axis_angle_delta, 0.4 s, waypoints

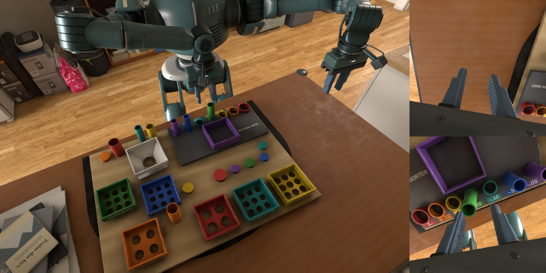R 317 -16 153, 0 0 -100, 1 -100 0, 38. L 424 369 196, 1 1 -100, 10 -100 -1, 33. Base. Camera 913 -120 683, -63 9 -77, 21 98 -5

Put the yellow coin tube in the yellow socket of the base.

right position: 2.3 -16.1 -2.0; rotation: -0.01 0.01 1.00 26.9
left position: 0.0 0.0 0.0
base: 0.0 0.0 0.0
